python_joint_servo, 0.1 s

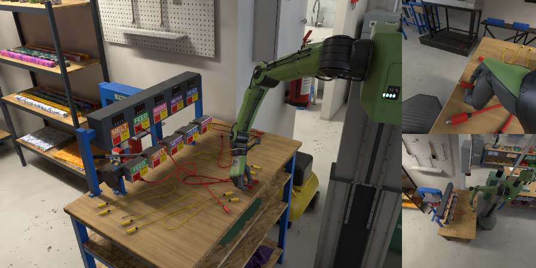R joints -62 47 69 41 69, 41 -430 12, 8 43 -90, 99 -16 0, 2, tips 18 34 105, 18 58 107, 6 44 69, -10 40 61. Torso joints 920. Base. Camera 1108 -150 855, -80 -36 -47, -40 92 -3
arm.servo_j([-1.075, 0.814, 1.204, 0.715, 1.201])
arm.gripper.move(0.002)
arm.move_thumb(0.018, 0.034, 0.105)
arm.move_index(0.018, 0.058, 0.107)
arm.move_middle(0.006, 0.044, 0.069)
arm.move_ring(-0.010, 0.040, 0.061)
torso.move(0.920)
base.move(0.000, 0.000, 0.000)

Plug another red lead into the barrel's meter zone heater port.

arm.servo_j([-1.114, 0.864, 1.219, 0.780, 1.227])
arm.gripper.move(0.000)
arm.move_thumb(0.020, 0.049, 0.097)
arm.move_index(0.022, 0.044, 0.098)
arm.move_middle(0.006, 0.043, 0.067)
arm.move_ring(-0.010, 0.041, 0.059)
